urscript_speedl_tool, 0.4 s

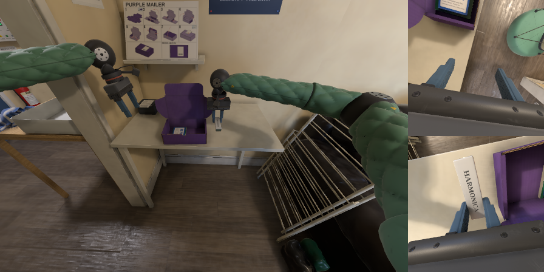R 72 384 626, 1 100 3, -100 1 -2, 27. L -309 275 533, 21 98 -1, 2 -1 -100, 78. Base. Camera 495, 0 62 79, 100 0 0

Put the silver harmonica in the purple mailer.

speedl(in_tool([-0.051, 0.215, 0.003, -0.01, -0.01, 0.00]), a=5) # right
rq_move(255) # right
speedl(in_tool([0.002, 0.001, 0.000, 0.00, 0.00, 0.00]), a=5) # left
rq_move(75) # left
set_base([0.000, 0.000, 0.000])
